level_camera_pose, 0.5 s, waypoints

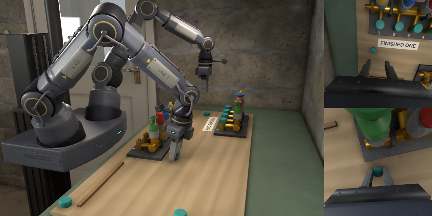R 32 419 886, -18 98 9, 45 0 89, 28. L 201 303 1348, 0 100 0, -32 0 -95, 40. Base. Camera 447, -1 27 96, 100 3 0
R508605472482598509545500589028 L550576587500600500468500405040 B500500500

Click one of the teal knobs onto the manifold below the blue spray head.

R508596472484598511557500582000
